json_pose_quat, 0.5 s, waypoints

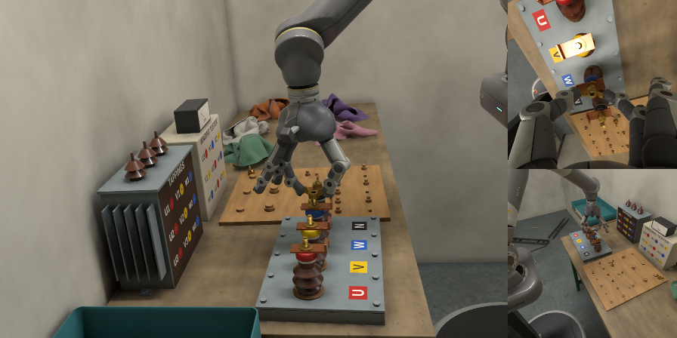R 577 292 163, -3 0 -100, 91 -41 -2, 39, tips 0 -33 175, 30 107 171, 0 29 178, -30 98 176. Camera 546 1253 573, 14 -93 -35, -99 -11 -10
{"arm": {"position": [0.577, 0.292, 0.163], "rotation": [0.008, -0.839, -0.544, 0.011], "gripper": 0.039, "thumb": [0.000, -0.033, 0.175], "index": [0.030, 0.107, 0.171], "middle": [0.000, 0.029, 0.178], "ring": [-0.030, 0.098, 0.176]}}

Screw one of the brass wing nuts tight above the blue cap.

{"arm": {"position": [0.578, 0.292, 0.152], "gripper": 0.024, "thumb": [0.000, -0.021, 0.172], "index": [0.030, 0.108, 0.171], "middle": [0.000, 0.011, 0.173]}}
